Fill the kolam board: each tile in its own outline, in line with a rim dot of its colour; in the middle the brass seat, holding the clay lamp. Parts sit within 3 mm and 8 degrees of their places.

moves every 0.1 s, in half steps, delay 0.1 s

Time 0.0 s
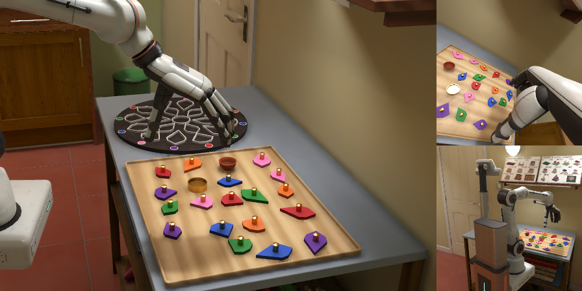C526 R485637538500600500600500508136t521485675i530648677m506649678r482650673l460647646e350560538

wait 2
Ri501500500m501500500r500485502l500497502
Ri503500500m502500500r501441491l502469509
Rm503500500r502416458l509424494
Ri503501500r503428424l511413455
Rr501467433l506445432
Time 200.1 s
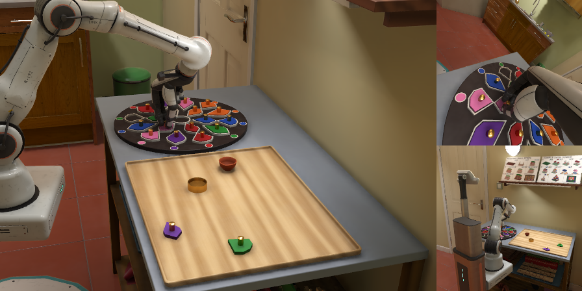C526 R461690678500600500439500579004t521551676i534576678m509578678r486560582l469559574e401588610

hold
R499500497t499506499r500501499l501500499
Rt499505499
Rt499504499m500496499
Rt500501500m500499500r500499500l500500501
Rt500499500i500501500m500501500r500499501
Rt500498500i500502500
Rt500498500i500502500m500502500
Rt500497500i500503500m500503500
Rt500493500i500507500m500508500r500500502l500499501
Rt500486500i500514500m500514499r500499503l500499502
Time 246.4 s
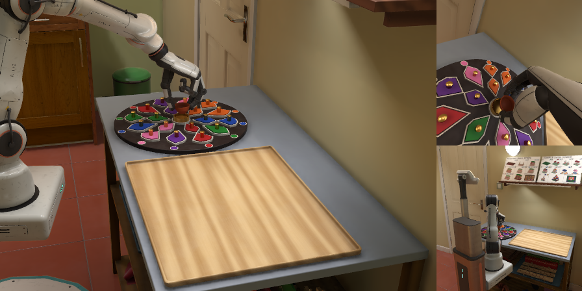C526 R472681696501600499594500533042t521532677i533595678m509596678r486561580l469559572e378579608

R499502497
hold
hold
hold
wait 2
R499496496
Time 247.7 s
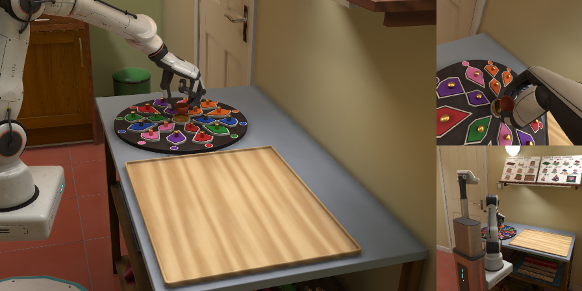C526 R472682696500600500594500534042t521532677i533595678m509596678r486561580l469559572e379579609

R497510501
R498514499
R498516499
R499512497
R499508497
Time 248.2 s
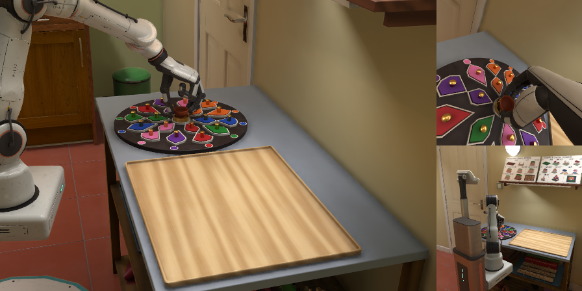C526 R472686697500600500594500534042t521532677i533595678m509596678r486561580l469559572e380580610

hold
R499500497
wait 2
Rt500506499i500498500m500497499
Rt499500500i500499500m500499500
Rt500499500i500501500m500501500
Rt500498500i500502500m500502500
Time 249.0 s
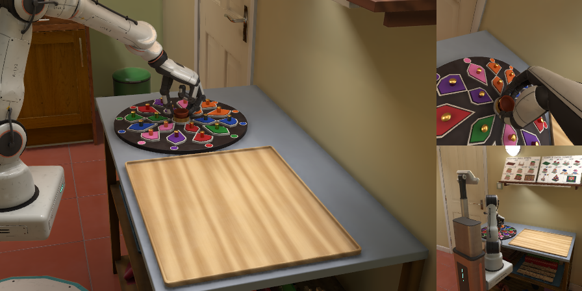C526 R472687696500600500594500534044t521531677i534595678m509597678r486561580l469559572e380580610

Rt500498500i500503500m500503500
Rt500498500i500503500m500503500
Rt500493500i500509500m500509500r500497504l500498504
Rt500489500i500514500m500514500r500496505
Rt500488500i500516500m500515500r500499507l501498508
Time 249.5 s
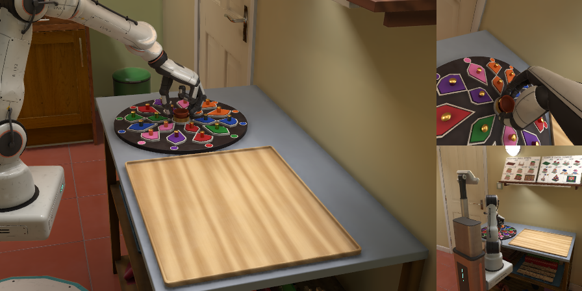C526 R472687696500600500594500534061t521524677i534605678m509607678r486558583l469557575e380580610

Rt500493500r500499504l501499506
Rr500500503
Rr500500503l500500502
Rr500500503l500500503
Rr500500503
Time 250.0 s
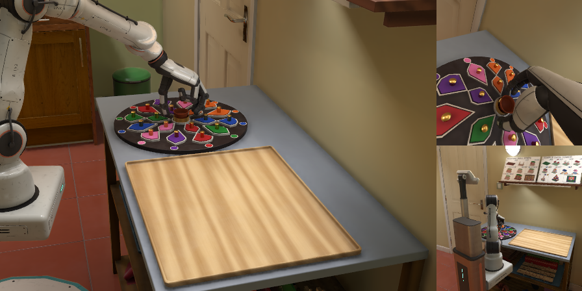C526 R472687696500600500594500534078t521517677i534616678m509616678r486558589l469556582e380580610

R499490497r500500503
R499472497r500500503l501499501
R498448499l501499501
R498426499r500499502
R492412493
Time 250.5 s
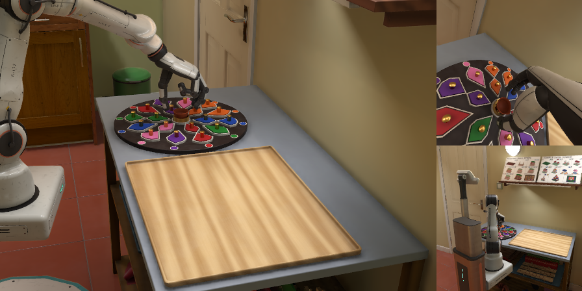C526 R472677697500600500594500534078t521517677i534616678m509616678r486557593l470555585e377579607

R478410477
R463422461
R447446447
R446470449499500502500
R462488463
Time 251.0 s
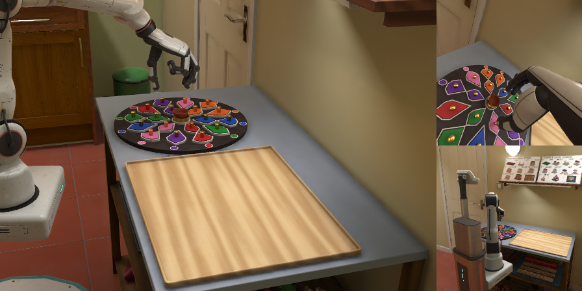C526 R462660687501600501594499533078t521517677i534616678m509617678r486557594l470555585e365575594

R481498481
hold
R499500497
hold
hold
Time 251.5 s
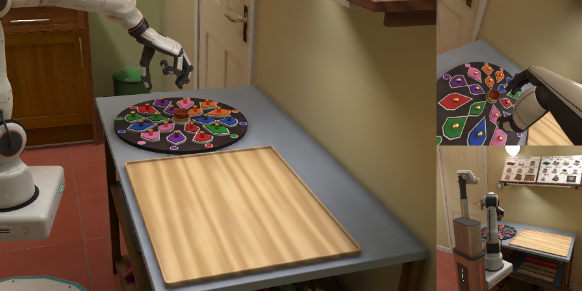C526 R459660685500600500594500534078t521517677i534616678m509617678r486557594l470555585e363575592

hold
hold
hold
hold
hold
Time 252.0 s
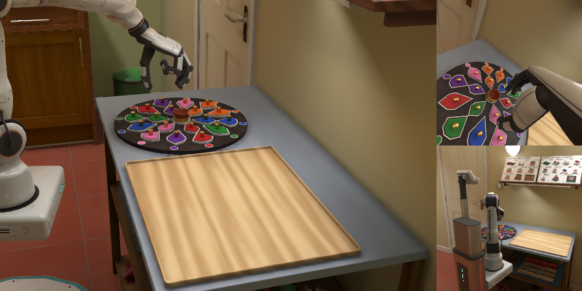C526 R459660685500600500594500534078t521517677i534616678m509617678r486557594l470555585e363575592

hold
hold
hold
hold
hold
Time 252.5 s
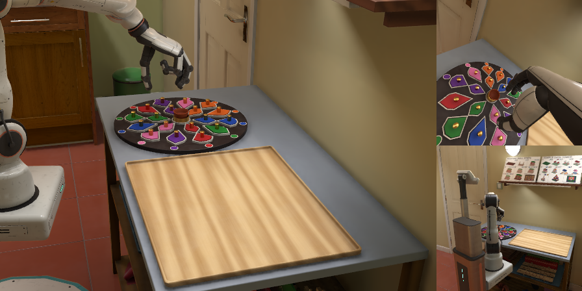C526 R459660685500600500594500534078t521517677i534616678m509617678r486557594l470555585e363575592

done
